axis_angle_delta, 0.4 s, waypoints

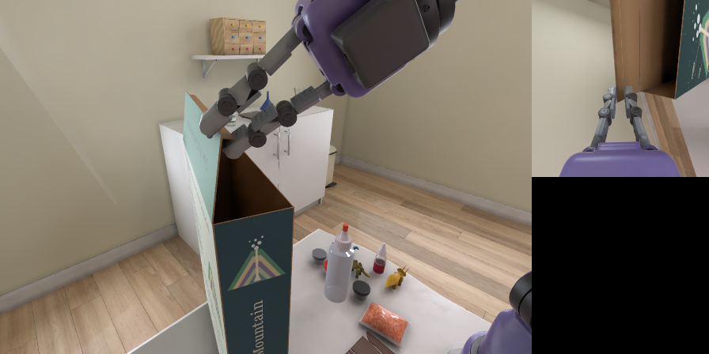R 226 229 387, 56 56 -61, -24 -59 -77, 11. Camera 68 338 439, 67 -61 -43, -67 -74 0

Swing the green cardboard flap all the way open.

position: 0.9 1.8 0.1; rotation: -0.79 0.57 0.20 16.3; gripper: 0.8
